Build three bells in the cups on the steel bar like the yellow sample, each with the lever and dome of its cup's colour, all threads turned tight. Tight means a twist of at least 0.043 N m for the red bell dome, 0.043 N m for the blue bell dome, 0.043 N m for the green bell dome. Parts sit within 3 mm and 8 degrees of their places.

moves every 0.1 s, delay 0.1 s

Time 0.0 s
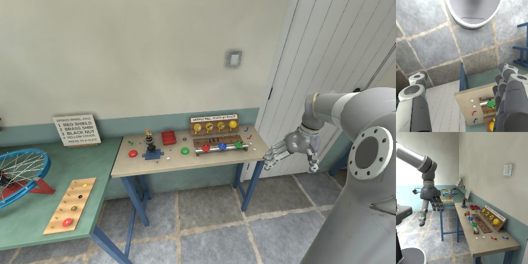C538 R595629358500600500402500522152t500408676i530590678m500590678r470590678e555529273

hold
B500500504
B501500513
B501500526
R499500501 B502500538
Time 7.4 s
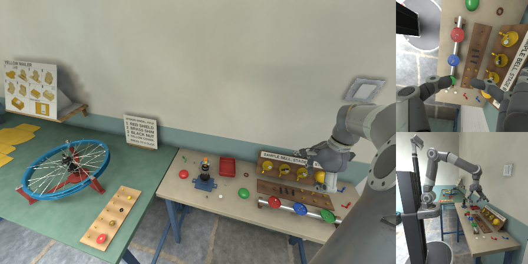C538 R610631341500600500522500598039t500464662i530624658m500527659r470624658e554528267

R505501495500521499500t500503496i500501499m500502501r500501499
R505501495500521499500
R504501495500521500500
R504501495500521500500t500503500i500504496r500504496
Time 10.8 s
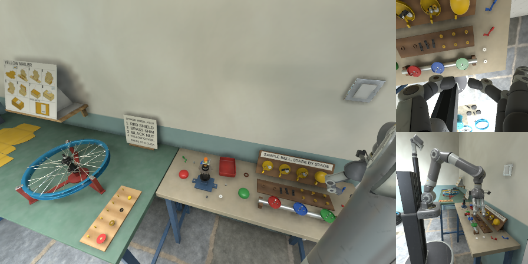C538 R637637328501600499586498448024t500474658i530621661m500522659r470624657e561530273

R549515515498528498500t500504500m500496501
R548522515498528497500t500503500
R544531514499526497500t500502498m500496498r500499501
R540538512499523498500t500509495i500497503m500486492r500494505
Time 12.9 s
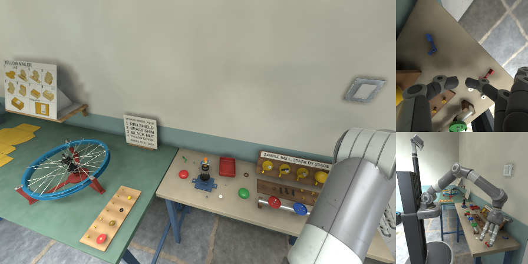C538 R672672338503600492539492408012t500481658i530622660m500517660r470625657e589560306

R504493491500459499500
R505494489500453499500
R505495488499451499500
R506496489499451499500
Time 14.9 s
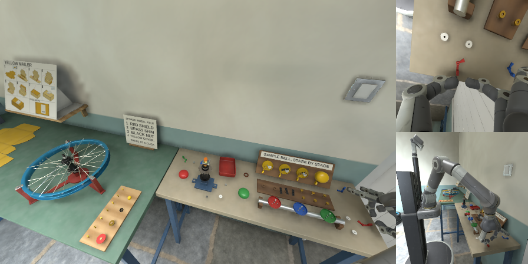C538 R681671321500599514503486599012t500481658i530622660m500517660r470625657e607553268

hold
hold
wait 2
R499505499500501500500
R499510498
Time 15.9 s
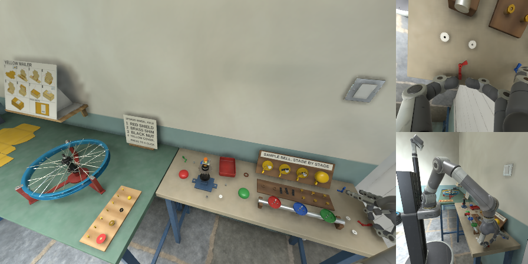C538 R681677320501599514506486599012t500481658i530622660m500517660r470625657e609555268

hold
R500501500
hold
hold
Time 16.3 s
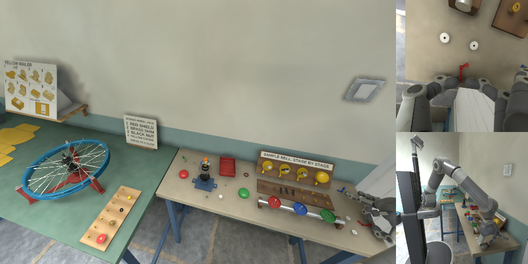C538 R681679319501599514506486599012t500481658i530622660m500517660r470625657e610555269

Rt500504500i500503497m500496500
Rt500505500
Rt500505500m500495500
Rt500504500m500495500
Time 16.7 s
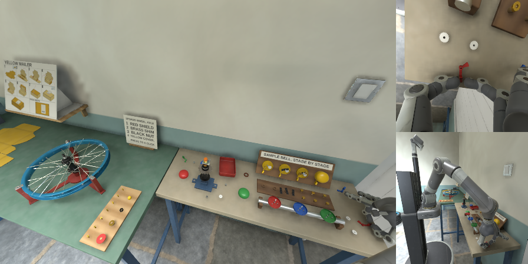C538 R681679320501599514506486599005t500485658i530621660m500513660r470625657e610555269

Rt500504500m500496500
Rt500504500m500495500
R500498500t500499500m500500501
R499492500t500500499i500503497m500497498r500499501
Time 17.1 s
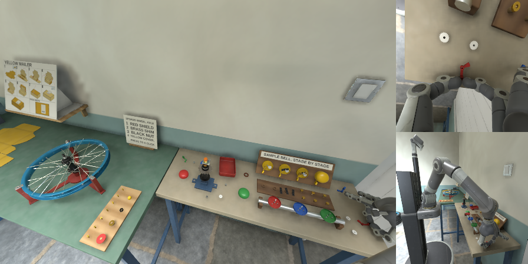C538 R681678320501599514506486599000t500487659i530621660m500510661r470625657e609555268

R497484500500502500500t500502497i500499500m500494495r500496504
R488476501500507500500t500506497i500495504m500491495r500491507
R477472503500513500500i500494505m500492496r500491507
R463472505499520500500i500495504r500492506
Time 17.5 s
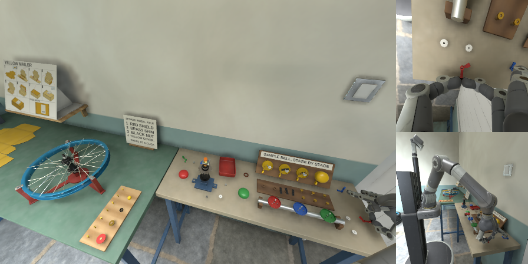C538 R677671320502599514514486598000t500486658i530614666m500509660r470618662e605551268

R454476506498526501500i500496503r500492506
R449482507498529501500r500492505
R448486507499530501500i500497502r500492505
R447489506499530501500m500492496r500492505
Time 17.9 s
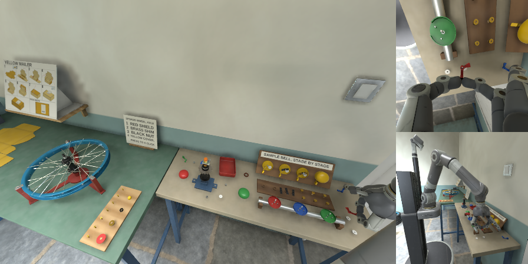C538 R657661323507599510551488585000t500487659i530610669m500510660r470608669e587539270

R448491506499530501500r500492505
R447493507499530502500
R447495507499530502500i500499501r500496502
R447496506499531502500
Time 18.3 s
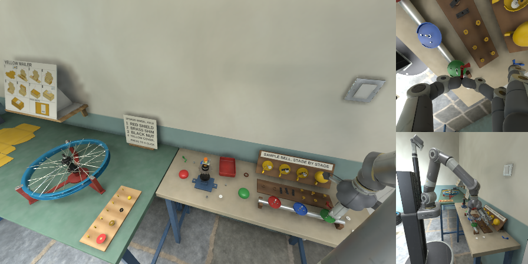C538 R634657325509599506584489554000t500487659i530608670m500510660r470600674e569531269

R447497506499531502500
R448498506499530502500r500498501
R448500506500530502500
R447501506500531502500
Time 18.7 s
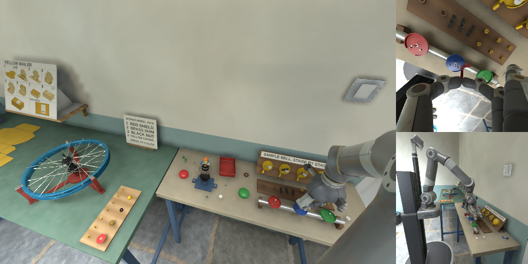C538 R608656328509600501599491505000t500487659i530606672m500510660r470598675e555528264

R448502506500531502500
R450504506500529502500
R454506505500527502500
R463508504501522502500
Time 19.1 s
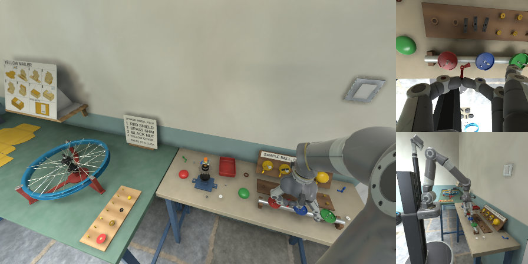C538 R588658330507600497594493466000t500487659i530606672m500510660r470597676e551527263

R473509503501516502500
R484510502500509501500
R494510501500504501500
R499507500
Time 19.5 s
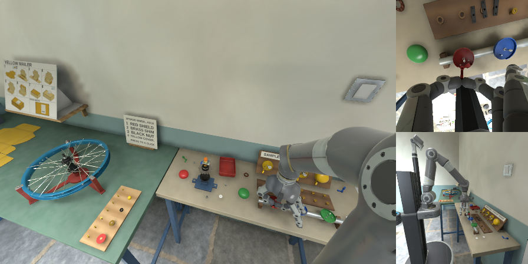C538 R578662331505600497585494447000t500487659i530606672m500510660r470597676e549527264

R500504500
R500501500
R500500500
hold
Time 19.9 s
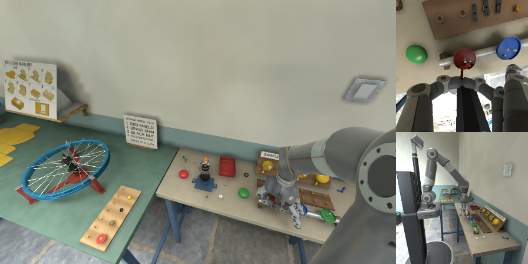C538 R578663331504600497584495447000t500487659i530606672m500510660r470597676e550527265

hold
hold
R500502499502500504500
R500505499504500507500
R501505499504500505500
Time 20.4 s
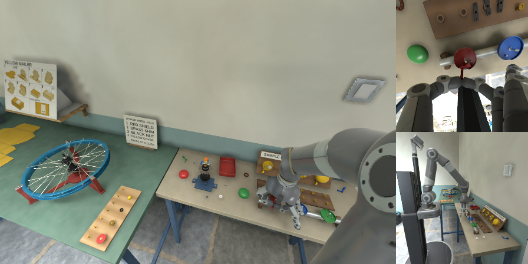C538 R578664331499600500585501447000t500487659i530606672m500510660r470597676e551527265

R500504500502500502500
R499503500
R500502500
R500501500
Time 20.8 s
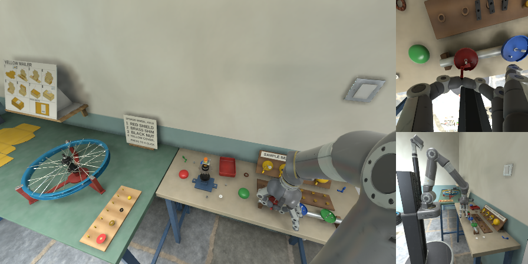C538 R577666331497600502584503447000t500487659i530606672m500510660r470597676e551527265

R500501500
hold
hold
Rt500506496i500502498m500493497r500499500
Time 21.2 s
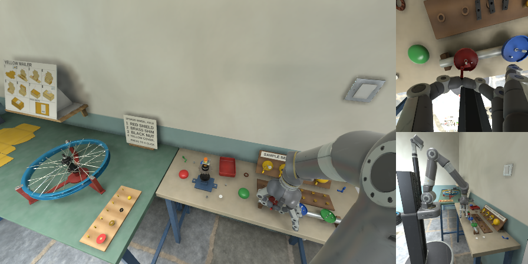C538 R577666331497600502584503447000t500487659i530606672m500510660r470597676e551527266

hold
hold
R500501500r500498500
R500503500
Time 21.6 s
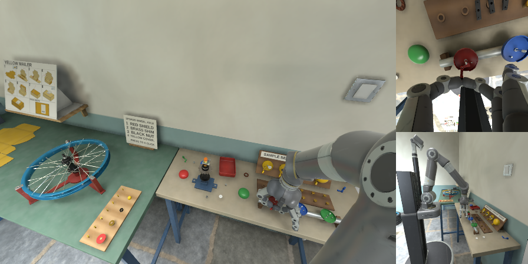C538 R578666331497600502584503447000t500487658i530602674m500510661r470595676e552527266

R500504500
hold
R500501499500500501500
hold
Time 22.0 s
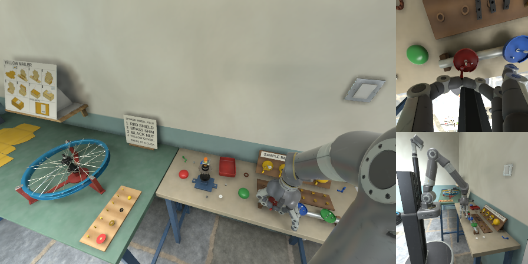C538 R578667331497600502585503447000t500487658i530602674m500510661r470594676e552528266

hold
R500499500t500504497i500505497m500494497
Rt500501499i500502499m500498499
R500498500t500499500i500501500m500501500
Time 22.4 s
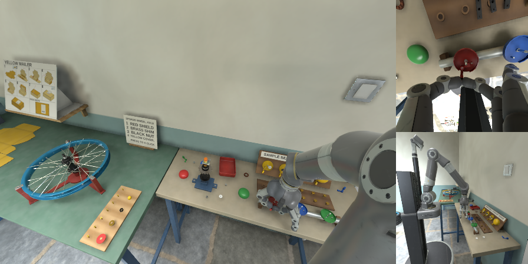C538 R578667331497600502585504447000t500487658i530603674m500510661r470594676e552528266

R500496500t500498500i500499500m500502500
R503492501500499499500t500496500m500504500
R508489502t500494500i500510494m500507500r500513494
R520489504501497499500i500516489r500517491
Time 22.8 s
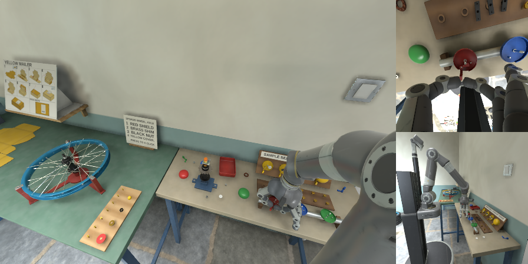C538 R579664332497600502585503447006t500484658i530604672m500514661r470597675e551527265

R533491506502495498500i500517488r500520488
R546493509502494497500i500510492m500501499r500518488
R554495511503493496500i500507494r500513490
R558497512503492496500i500505496r500508494e523506514
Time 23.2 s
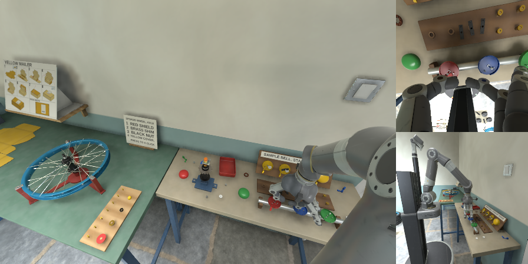C538 R598661335501600505590501455012t500481658i530617663m500517660r470622660e556528268

R559498513503491496500i500505496
R560499514504492496500r500505496
R559500514504492496500i500505495
R558501515504492496500r500502498
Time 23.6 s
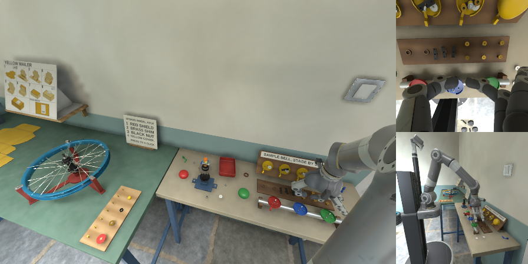C538 R621660341505599509594499466013t500481658i530622660m500517660r470624658e565531273

R558503516504493496500i500504497
R558504516504493496500i500503497
R558505516504492496500i500504497
R558506517505492496500
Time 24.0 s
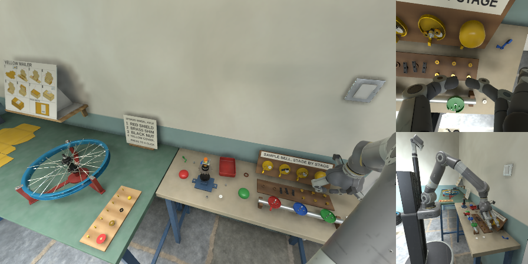C538 R650662348508598516598495479013t500481658i530624657m500517660r470625657e583540281

R557508518505493497500e539525507
R553510517505494497500e538527506
R548513515504494497500e534528506
R537515513503495497500
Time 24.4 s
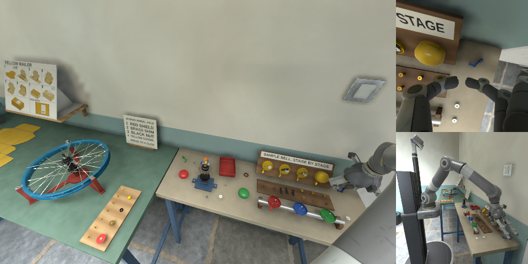C538 R671665354509597522599493488013t500481658i530624658m500517660r470625657e595549284

R526516510503497498500
R513515506
R504512502
R499507501501500499500
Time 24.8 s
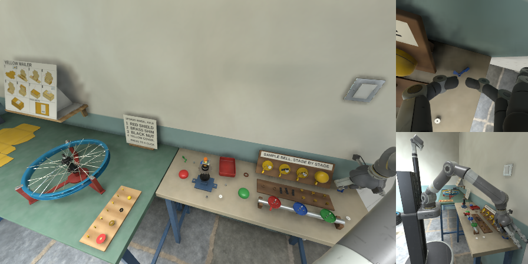C538 R681672358510596525599492492013t500481658i530624658m500517660r470625657e605559286

hold
R499500500
hold
hold
hold
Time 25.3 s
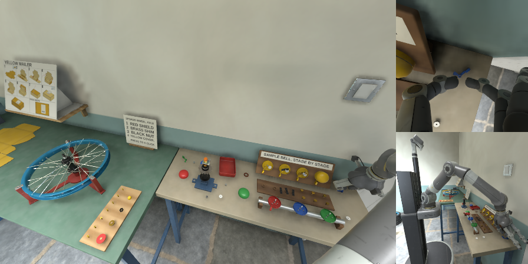C538 R680673358510596525599491492013t500481658i530624658m500517660r470625657e606559286

R500500500
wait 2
R500505501500499500500
R499510501
R499514501500499500500
R499514501
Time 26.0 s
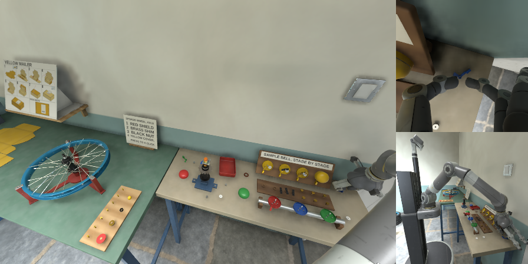C538 R680675358510596525599491493013t500481658i530624658m500517660r470625657e606560287

R500511500
R500506500
hold
hold
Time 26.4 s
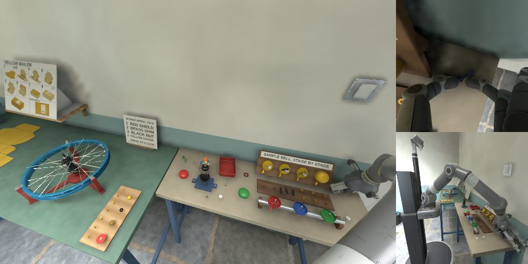C538 R680680358510596526599491493013t500481658i530624658m500517660r470625657e608562288

R500500500
hold
Rt500504499m500496500
Rt500505499m500495500
Rt500505500m500495500
Rt500504500m500495500
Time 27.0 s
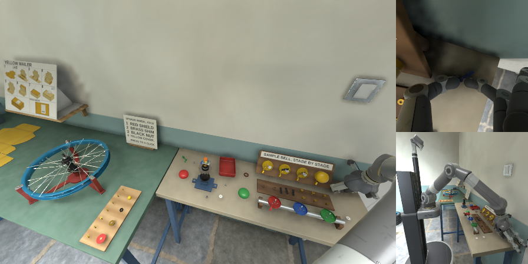C538 R680680358510596526599491493004t500485658i530624658m500513660r470625657e608562288

Rt500503500m500495500
Rt500504500m500495500
Rt500500499i500500499m500498498r500499501
Rt500502498i500498502m500495496r500495504
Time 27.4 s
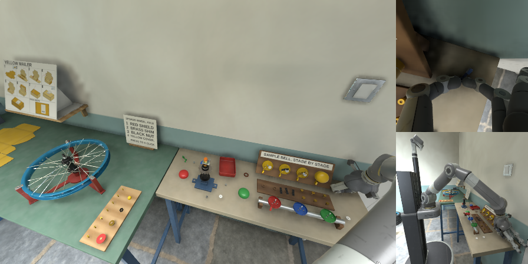C538 R680680358510596526599491493001t500486659i530623658m500511661r470625657e608562288

Rt500503497i500494505m500492495r500493506
Ri500492506m500493496r500492506
R500499500t500505497i500491507m500492496r500492506
R500494499i500492506r500492506
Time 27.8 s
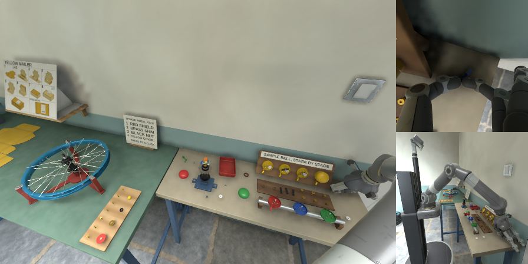C538 R680680358510596526599491493001t500486658i530615665m500510660r470617663e608562288

R498489496i500492505r500492505
R493489487500500498500i500496503r500492505
R489493478500500497500i500496502r500492505
R487499473499501497500i500496502r500492505
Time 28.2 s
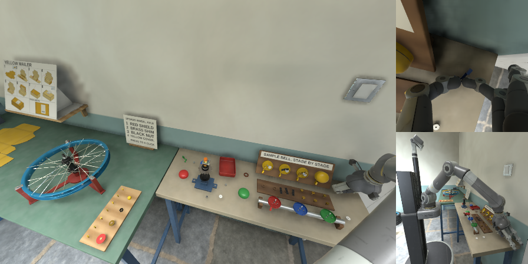C538 R678677354512596526599489493001t500486658i530608670m500510660r470607670e605558286

R488504475499501497500i500498501r500492505
R492508484i500496502r500493503
R497509493500500499500
R499507499
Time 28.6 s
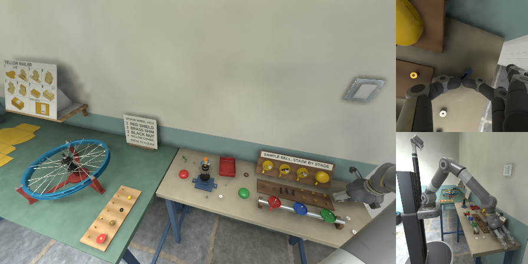C538 R674679346516595525599485492001t500486658i530602673m500510660r470597675e601552281

R499504500i500496502r500498501
hold
hold
Ri500497501
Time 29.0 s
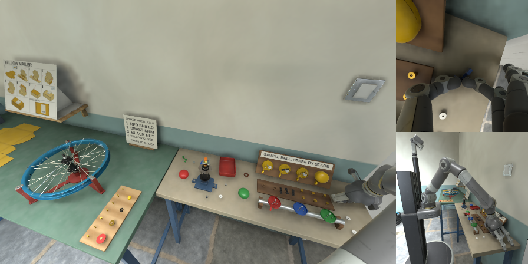C538 R674680346516595525599485492001t500486658i530599675m500510660r470595676e602552281

hold
Rt500504498m500494497
R500499500t500501499i500501500m500498499
R500498500t500499500i500502499m500501500
R500498500t500498500m500502500
R500496500t500496500m500504500
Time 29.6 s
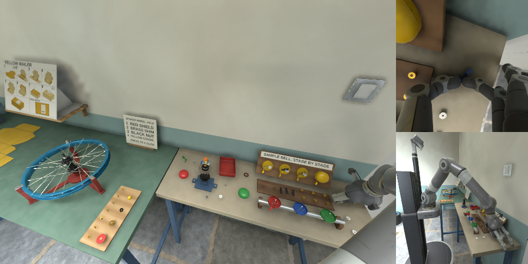C538 R674680346516595525599485492001t500486658i530598675m500510660r470595676e601552281

R500492500500501500500t500495500i500512494m500506500r500512494
R500488500500503500500i500519489m500505500r500517491
R500487500498511501500t500498500i500516489r500520488
R500489501496520502500i500513490r500516489
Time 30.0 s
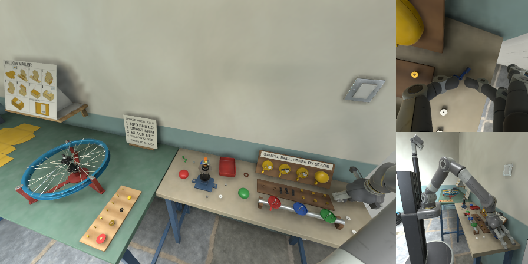C538 R674676346517595525598485490011t500481658i530609669m500516660r470605671e600551281

R500492502494531503500i500509492r500512490
R500494501493539504500i500509492r500508493e483507534
R500495501493544506500i500505496
R501496500494547507500i500503497
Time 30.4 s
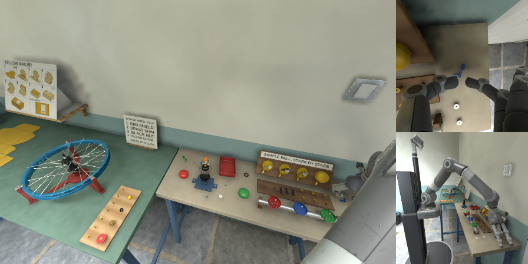C538 R674672345519598507582488444013t500481658i530620661m500517660r470623658e592553296

R500498501495545507500i500504496
R500499501497541507500r500501499
R500500500498534507500
R500500500499526506500
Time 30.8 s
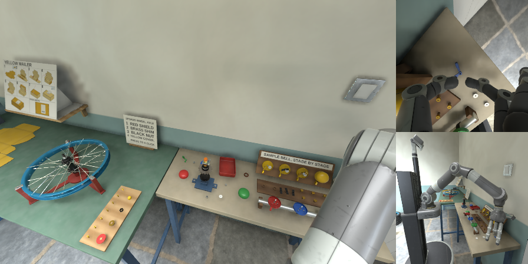C538 R674671345507599493531491405013t500480658i530624657m500517660r470624657e593562305

R500503500500515503500
R500506499500507501500
R500505499
R500503500
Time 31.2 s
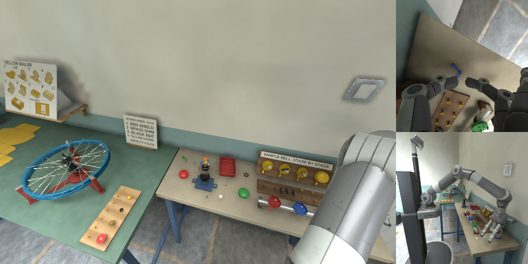C538 R674673345501600491511491401013t500480658i530625657m500517660r470625657e594564307

hold
hold
hold
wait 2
R500505500500498500500
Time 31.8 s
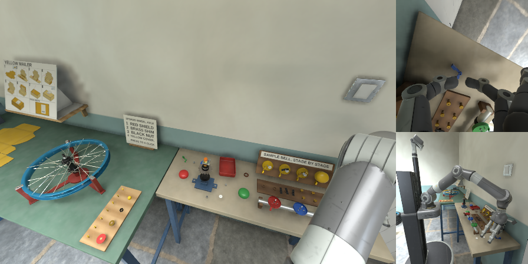C538 R674673345501600491511491401013t500480658i530625657m500517660r470625657e594565307

R500511500500496500500
R500514500500496500500
R501513500
R500510500500499500500
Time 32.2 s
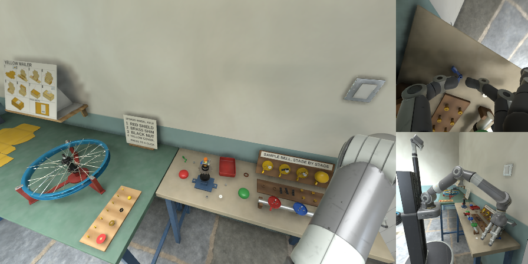C538 R674679345501600491516491402013t500480658i530625657m500517660r470625657e595567308

R500507500500499500500
R500503500
hold
hold
